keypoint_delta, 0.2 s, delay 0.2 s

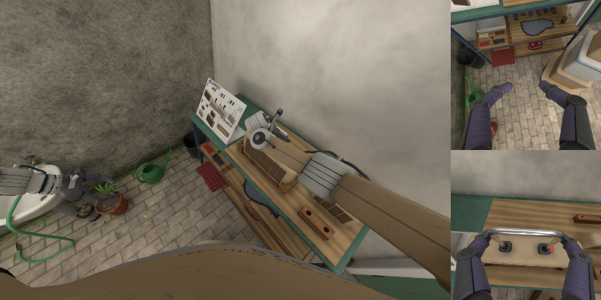R 247 510 500, 58 67 47, 62 1 -78, 112, tips 0 -65 147, 0 63 147. L -439 552 238, 51 82 27, 47 0 -88, 45, tips 0 31 146, 0 -31 146. Base. Head 2 52. Camera 1587, 0 79 61, 100 0 0

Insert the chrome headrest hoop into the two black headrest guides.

R500497500510501487492500511t500533501i500449497 L500500501502500496498500504t500500500i500499500 B500500500 E499499
